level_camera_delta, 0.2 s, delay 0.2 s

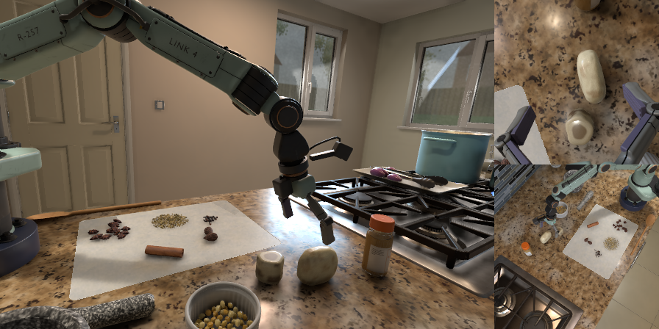R 112 192 404, 30 94 15, 45 0 -89, 92. Camera 282, 1 21 98, 100 -5 0

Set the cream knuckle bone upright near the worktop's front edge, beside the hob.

R506506479500501500500
